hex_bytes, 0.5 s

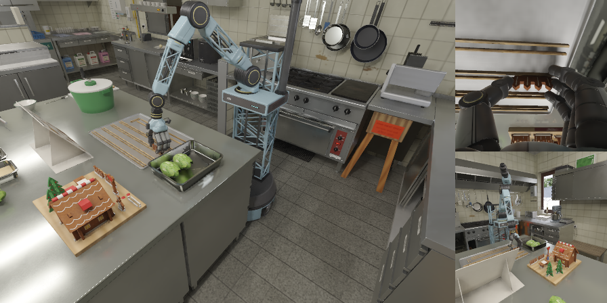R -392 751 1125, -9 98 -15, 79 -2 -62, 75, tips 0 -47 176, 30 41 178, 0 52 178, -30 42 177. Base. Camera 794, 2 57 82, 100 -3 0

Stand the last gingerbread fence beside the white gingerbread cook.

7B38086688008008009988007E180280080E7FB80082580480080D7FA800800800
